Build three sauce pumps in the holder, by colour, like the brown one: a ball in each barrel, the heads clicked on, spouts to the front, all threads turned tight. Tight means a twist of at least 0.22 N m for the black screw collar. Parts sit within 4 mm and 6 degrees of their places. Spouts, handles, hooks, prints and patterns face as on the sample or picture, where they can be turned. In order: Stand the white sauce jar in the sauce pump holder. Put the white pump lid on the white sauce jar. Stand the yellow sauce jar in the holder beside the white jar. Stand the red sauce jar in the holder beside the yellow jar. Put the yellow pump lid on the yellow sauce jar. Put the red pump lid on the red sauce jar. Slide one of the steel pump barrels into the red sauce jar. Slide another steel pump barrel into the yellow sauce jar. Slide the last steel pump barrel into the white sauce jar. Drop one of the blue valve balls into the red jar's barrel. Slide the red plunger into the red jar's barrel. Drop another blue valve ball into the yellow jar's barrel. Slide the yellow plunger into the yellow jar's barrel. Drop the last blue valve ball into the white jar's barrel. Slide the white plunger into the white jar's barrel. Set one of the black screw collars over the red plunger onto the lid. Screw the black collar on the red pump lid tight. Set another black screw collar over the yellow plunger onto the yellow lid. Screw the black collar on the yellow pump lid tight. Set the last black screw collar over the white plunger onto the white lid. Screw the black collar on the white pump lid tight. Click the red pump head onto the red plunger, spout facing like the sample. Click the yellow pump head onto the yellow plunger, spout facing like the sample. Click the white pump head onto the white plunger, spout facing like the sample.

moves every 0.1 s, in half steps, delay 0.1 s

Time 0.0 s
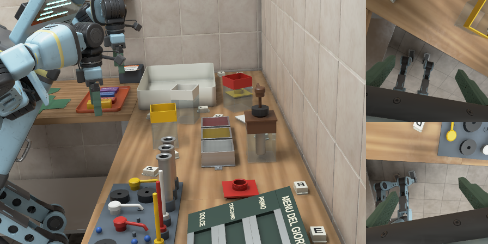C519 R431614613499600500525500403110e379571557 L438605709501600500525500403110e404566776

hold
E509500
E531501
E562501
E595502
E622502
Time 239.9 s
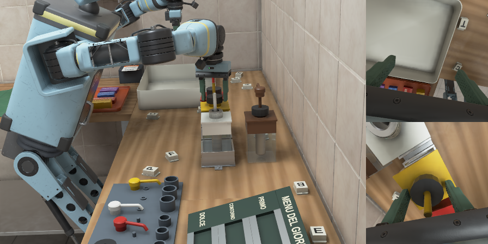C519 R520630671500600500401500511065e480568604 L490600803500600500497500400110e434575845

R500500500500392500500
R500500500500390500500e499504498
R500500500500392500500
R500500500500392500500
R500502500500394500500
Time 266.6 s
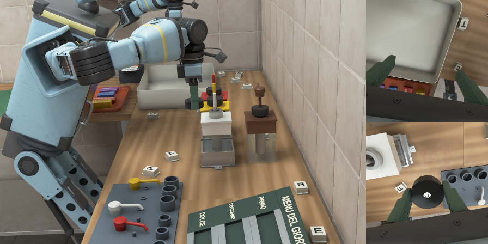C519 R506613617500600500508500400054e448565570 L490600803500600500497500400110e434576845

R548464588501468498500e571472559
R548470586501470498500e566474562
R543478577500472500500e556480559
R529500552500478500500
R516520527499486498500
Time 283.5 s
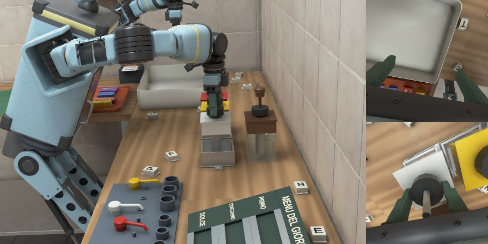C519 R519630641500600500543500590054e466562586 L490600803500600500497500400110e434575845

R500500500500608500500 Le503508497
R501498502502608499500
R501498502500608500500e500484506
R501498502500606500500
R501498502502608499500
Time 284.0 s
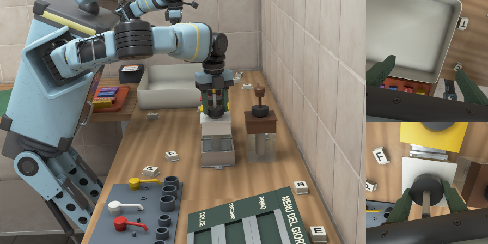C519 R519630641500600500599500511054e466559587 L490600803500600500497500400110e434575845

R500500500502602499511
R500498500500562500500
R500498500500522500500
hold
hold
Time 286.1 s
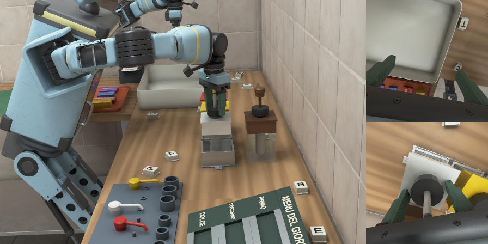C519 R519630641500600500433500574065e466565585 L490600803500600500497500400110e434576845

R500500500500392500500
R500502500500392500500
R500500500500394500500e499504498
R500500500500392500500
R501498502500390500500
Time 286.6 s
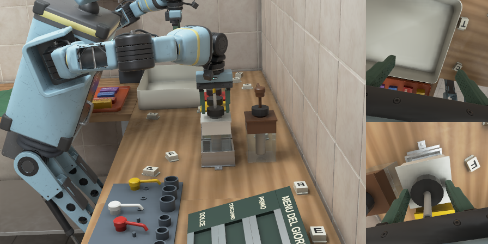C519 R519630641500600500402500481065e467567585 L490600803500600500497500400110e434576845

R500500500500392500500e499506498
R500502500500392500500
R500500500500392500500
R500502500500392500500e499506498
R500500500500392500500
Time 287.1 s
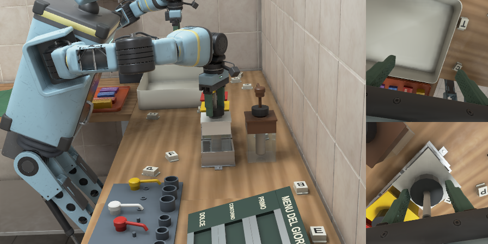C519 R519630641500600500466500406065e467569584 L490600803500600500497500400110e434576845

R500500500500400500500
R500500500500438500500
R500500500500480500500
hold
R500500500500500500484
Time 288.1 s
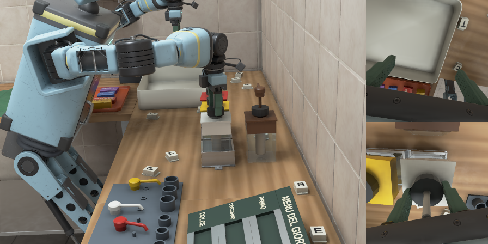C519 R519630641500600500523500403054e467570584 L490600803500600500497500400110e434576845

R500500500500584500504
R500500500500602500500
R500500500500604500500e501488504
R500500500500604500500
R500500500500604500500
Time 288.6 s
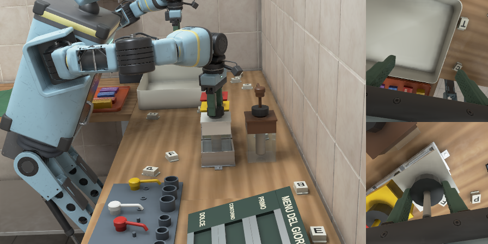C519 R519630641500600500444500417054e467568585 L490600803500600500497500400110e434576845

R500500500500604500500
R500500500500606500500
R500500500500606500500e501488504
R500500500500606500500
R500500500500606500500
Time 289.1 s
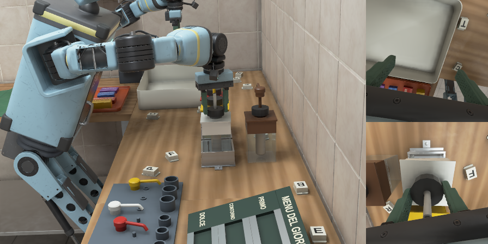C519 R519630641500600500400500502054e467566585 L490600803500600500497500400110e434576845

R500500500500604500500
R500500500500604500500e498488501
R500500500500604500500
R500500500502606499500
R500500500502606499500
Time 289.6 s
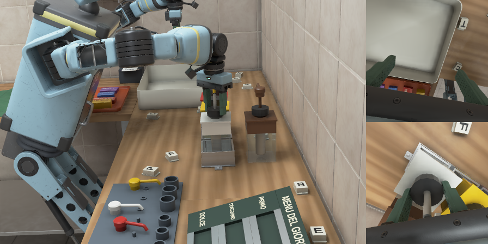C519 R519631641500600500447500585054e466564585 L490600803500600500497500400110e434576845

R500500500500604500500e501492502
R500500500500606500500
R501500502502604499500e499488502
R501500502502602499500
R501500502502592499500
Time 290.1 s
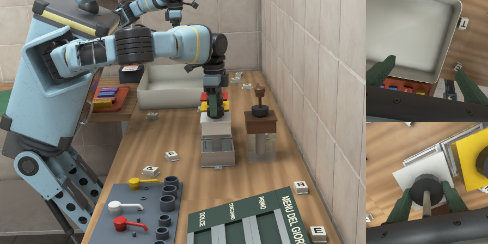C519 R519631641500600500542500591054e466562586 L490600803500600500497500400110e434575845

R498500501501582502500e499490502 Le501502502
R498500501502578499500
R500500500502576499500
R501500502502578499500
R500498500500574500500
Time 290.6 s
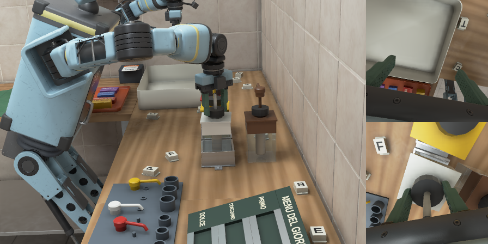C519 R519631641500600500593500537055e466560586 L490600803500600500497500400110e434575845

R500498500500550500500
hold
hold
hold
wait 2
R499500498500504500512
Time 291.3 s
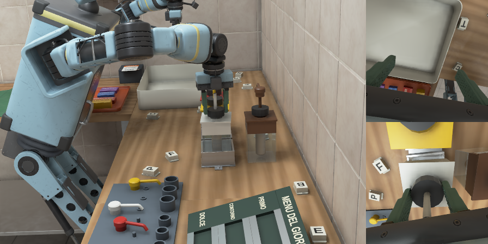C519 R519631642500600500599500511054e466560587 L490600803500600500497500400110e434575845

hold
hold
hold
R500490500
R500472500e497484503
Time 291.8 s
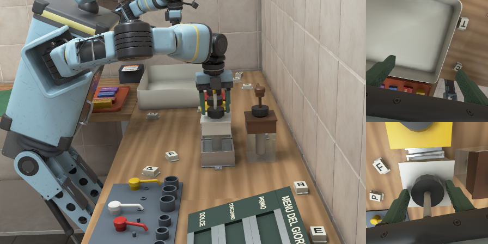C519 R519631641500600500600500509066e466560586 L490600803500600500497500400110e434575845

R501446502e493472504
R499420502e488466503
R493406491500492500500e480462497
R482412474501480502500
R467444451500472500482
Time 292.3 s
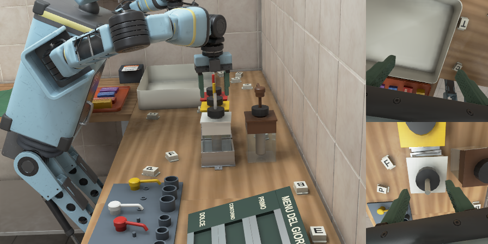C519 R518612640500600500599500513066e461551585 L490600803500600500497500400110e434575845

R454492428500466500500
R446528413500464500500
R444540412500464500500
R444540414500464500500
R444540412499464502500
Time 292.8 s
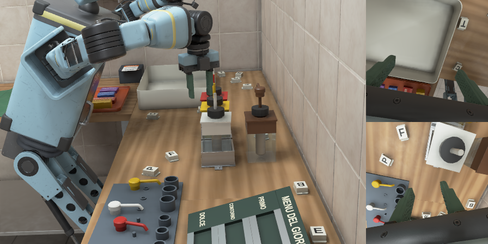C519 R505613619501600500590499545048e443561568 L490600802500600500497500400110e434575845

R444540412499464502500
R444540414500464500500
R444540412500464500500
R444540412500464500500
R444540414498464501500
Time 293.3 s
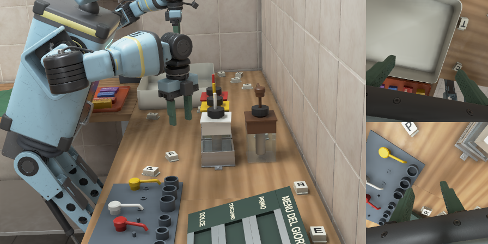C519 R490624595500600501569499572048e419576557 L490600803500600500497500400110e434575845

R444540414498464501500
R444540414500462500500
R444540414500462500500e424552505
R444540412500464500500
R444540414500464500500
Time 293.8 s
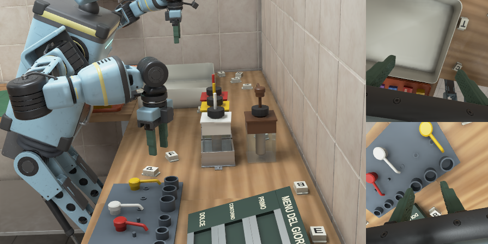C519 R475635571500600501540499592048e397589557 L490600803500600500497500400110e434575845

R442538415498464501500
R444538414498462501500e448532515
R447538415500464500500
R448538419500466500500
R455532430498470501500
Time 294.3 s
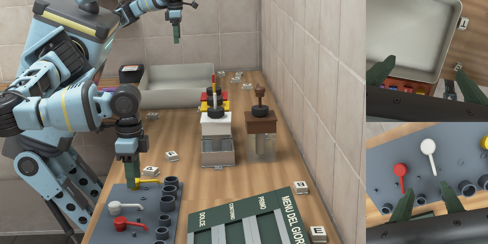C519 R460645547500600501507499600048e383596561 L490600803500600500497500400110e434575845

R467522451498478501500e481510507
R482512472499488498500
R493504490500494500500
R499500498
hold
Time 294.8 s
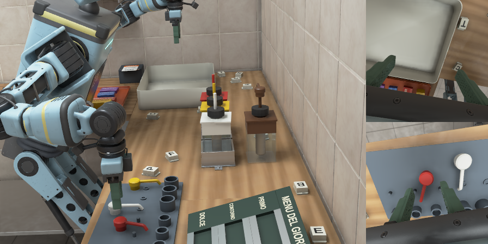C519 R454650537500600500492500600048e380597562 L490600803500600500497500400110e434575845

hold
R500514500
R498530501
R498548501
R498558501e499508502
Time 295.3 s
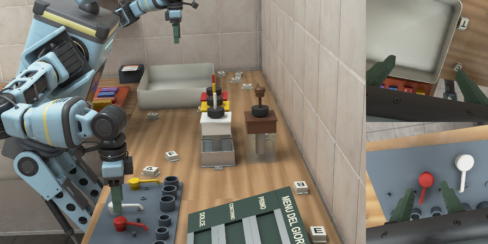C519 R454654537500600500493500600048e380597562 L490600803500600500497500400110e434575845

R498554499
R499542498
R500530500
R500520500
hold
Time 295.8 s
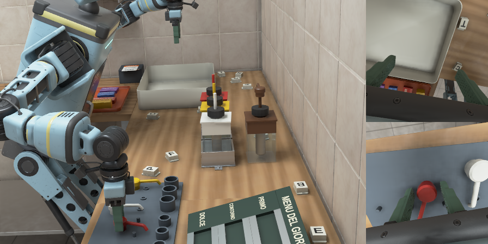C519 R453666537500600501493499600048e381598561 L490600803500600500497500400110e434575845

hold
hold
R501500502500500500460
R500500500500500500460
R500500500500500500460
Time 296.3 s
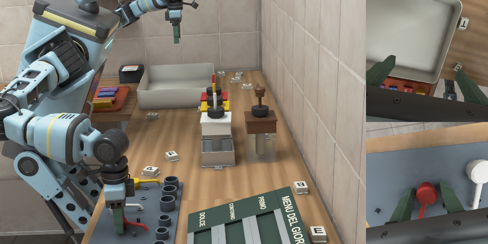C519 R453667537500600500493500600034e381598561 L490600803500600500497500400110e434575845

R500500500500500500466
hold
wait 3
R500482500
R501462502500496500500e494502502
R505444509500482500500e494500502
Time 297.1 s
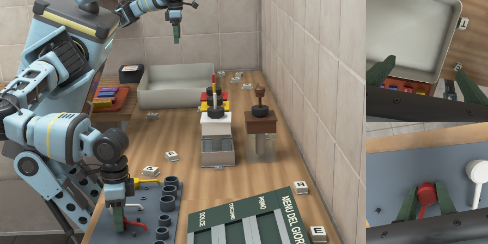C519 R453664537500600500492500600032e380598562 L490600803500600500497500400110e434576845

R510432520500468500500e496498501
R519436545500456500500e503490497
R530450570500450500500e511492495
R537462585500446500500e521490492
R543468592502444499500e532486489
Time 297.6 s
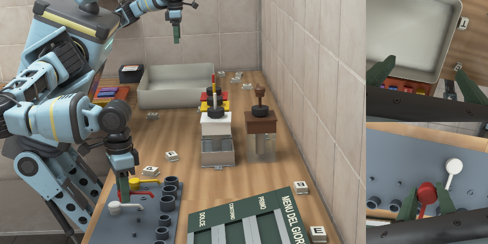C519 R458648549500600499456501590032e382596561 L490600803500600500497500400110e434575845

R541472594502444499500
R542472596502444499500
R542472596500442500500
R542472596500442500500
R543472594502444499500
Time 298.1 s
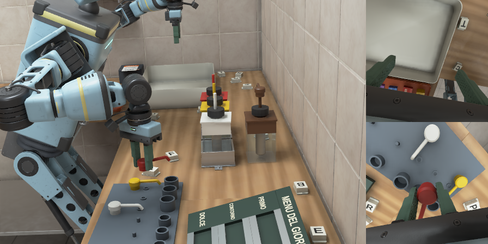C519 R469641576500600499416500554032e396588557 L490600803500600500497500400110e434575845

R544472596502444499500
R542472596502444499500
R542472596500442500500
R542472596500444500500e595450512
R543472598502444499500e596442523 Le499496502
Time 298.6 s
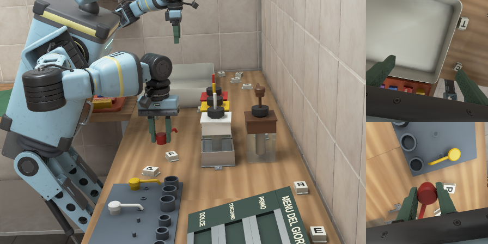C519 R480633602500600499400500502032e421576558 L490600803500600500497500400110e434575845

R541472594502444499500e592444530
R541472594500444500500e595450540
R542470596499444498500e593452548
R542470596501444498500
R541472594502444499500
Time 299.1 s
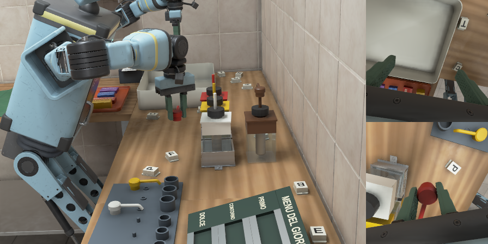C519 R492625629500600499414500450032e447562570 L490600803500600500497500400110e434575845

R540472597502444499500
R540472597500444500500e575470572
R541472594500444500500e568470576
R541470594500444500500
R540472595502442499500
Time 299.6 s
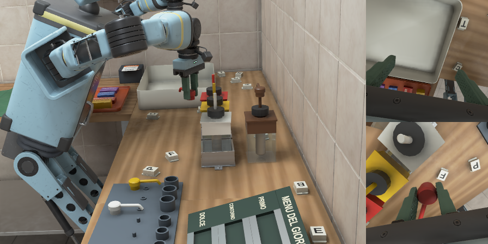C519 R503618656500600500452500412032e467554590 L490600803500600500497500400110e434576845

R540474597502442499500
R540472595499444498500
R540472595499444498500e541490592
R540474595500444500500e535494594
R538474591500444500500e529498594
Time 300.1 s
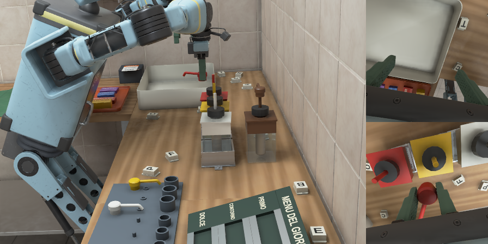C519 R514610682500600500505500400032e480553616 L490600803500600500497500400110e434575845

R536476583501450498500
R528482563501462498500
R518486541500474500500
R508494521500486500500
hold
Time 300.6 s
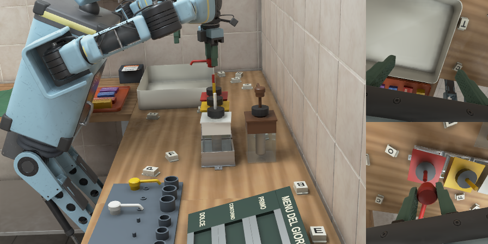C519 R521605700499600500541500409032e484554632 L490600803500600500497500400110e434576845

hold
hold
R501516498501500498500
R503530497501498496500
R501534498
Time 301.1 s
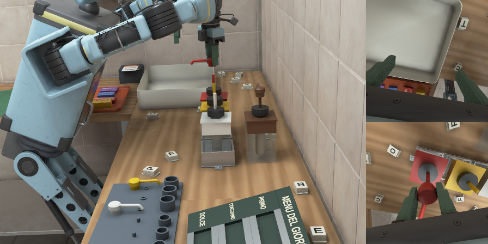C519 R521608700501600501542500409032e484555631 L490600803500600500497500400110e434576845

R502528499499500496500
R500524500499500498500
R500520500
R502518499
R502518499
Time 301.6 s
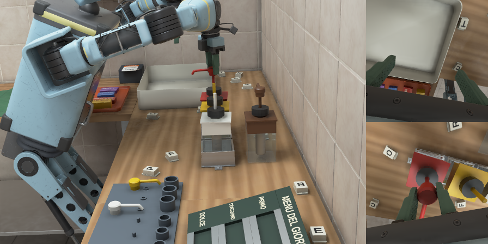C519 R521614700503600500542499409032e485558630 L490600803500600500497500400110e434576845

R500524500
R500528500
R499532498
R499538498
hold
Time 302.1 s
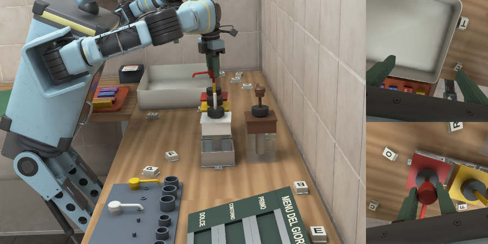C519 R521616700504600501542499409032e485559630 L490600803500600500497500400110e434576845

R500530500
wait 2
R499518498
R498506499499498502516e500496500
R500504500e498494501
R501502502500500500500
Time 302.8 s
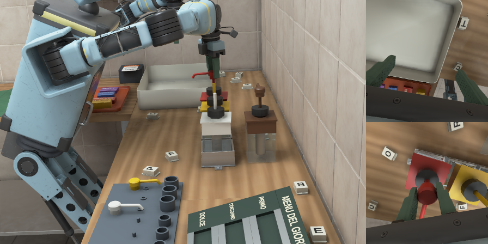C519 R521617700503600500543499410045e485559630 L490600803500600500497500400110e434575845

hold
R498494501
R500480500
R499462498500504500500
R497434497500524500500
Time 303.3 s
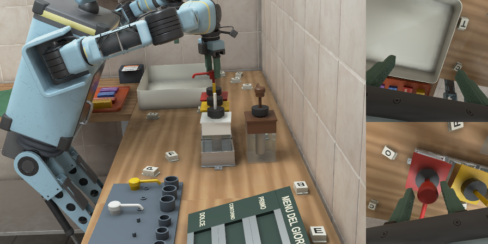C519 R521614700503600500542499409048e484556630 L490600803500600500497500400110e434575845

R493416491502548499500
R477434465502564499500
R460472434501574502500e471466429
R452510418502576501500e469478413
R449532415502576499500e466488410
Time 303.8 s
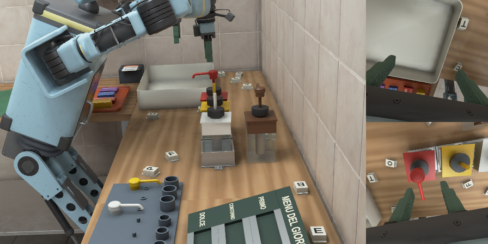C519 R515600690503600500490500401048e478547617 L490600803500600500497500400110e434575845

R449544415500578500500
R449546415501578502500
R449544415502578501500
R448546413502578501500e452510420
R446546413501578502500e448508426
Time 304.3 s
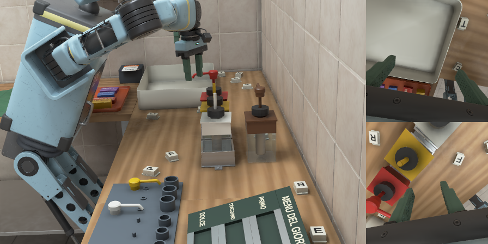C519 R501612666503600499425502433048e467548593 L490600803500600500497500400110e434575845

R447544415501576502500e443516425
R449544415500576500500e439524426
R449546415500578500500e433530426
R447544415502578501500e429554427
R447544415501576502500e423564428
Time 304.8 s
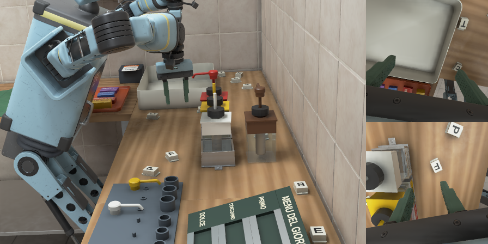C519 R486624642502600499400502501048e449557573 L490600803500600500497500400110e434576845

R448546413501576502500
R448546413500578500500
R446546413500578500500
R444546414501578502500
R446546413501576502500
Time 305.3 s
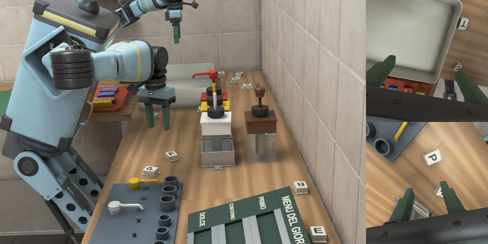C519 R472637618501600500427501568048e420576558 L490600803500600500497500400110e434575845

R447544415500576500500
R447542417500574500500
R451540424501566502500
R462532440501552502500
R476520461498534501500
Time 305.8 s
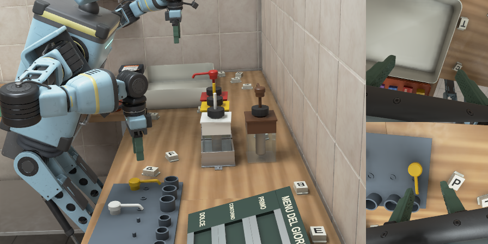C519 R458648596500600501487499599048e389592558 L490600803500600500497500400110e434575845

R489510482498518501500
R496504495
hold
hold
R502512501500498500500
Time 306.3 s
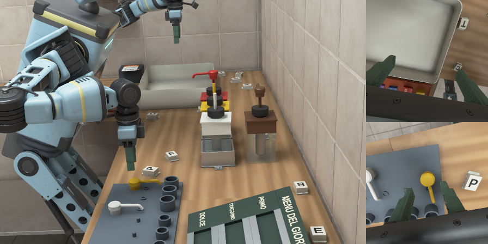C519 R456650593500600500498500600048e386592559 L490600803500600500497500400110e434575845

R502528501
R502546501500496500500
R501556502e515480494
R500552500498498499500e521476494
R500540500e519480495
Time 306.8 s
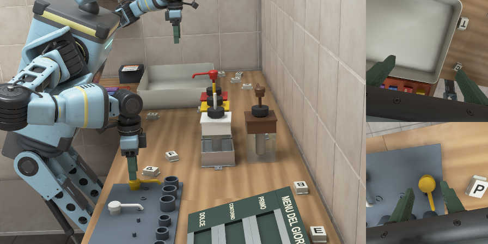C519 R457661593500600500496500600048e390589558 L490600803500600500497500400110e434575845

R500528500e512490497
R500518500e510492497
R500510500
hold
hold
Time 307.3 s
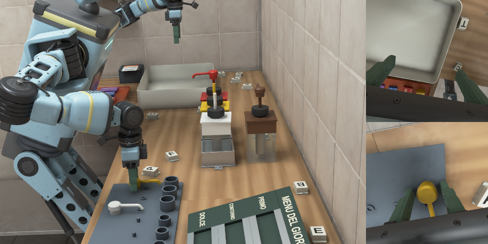C519 R457667593500600500496500600048e393587557 L490600803500600500497500400110e434576845

R500500500500500500460
R500500500500500500460
R500500500500500500460
R500500500500500500467
hold
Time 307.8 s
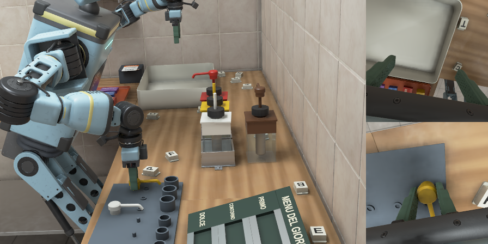C519 R457667593500600500496500600032e393587557 L490600803500600500497500400110e434576845

hold
R500482500
R501462502500496500500
R506442507502476499500
R513428515502454501500
R528428534501438502500
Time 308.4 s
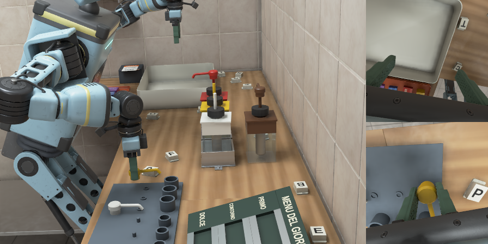C519 R458655595500600501478500598032e391586558 L490600803500600500497500400110e434576845

R544438554500430500500
R557446569500424500500
R563452576500420500500
R565456575500420500500e621466509
R565454575500418500500e618458520
